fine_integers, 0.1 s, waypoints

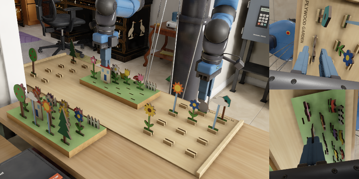R 452 -87 118, 0 0 -100, -100 1 0, 3. L 370 306 89, 0 0 -100, 100 -2 0, 27. Base. Camera 1197 602 516, -72 -52 -45, -61 79 5
45170,-8723,11803,22063,-22349,15,298,37047,30604,8895,-22372,-22033,43,2730,0,0,0

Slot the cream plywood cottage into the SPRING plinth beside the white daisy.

45127,-8744,11873,22065,-22350,17,32,37050,30601,8905,-22370,-22034,45,2730,34,23,-2
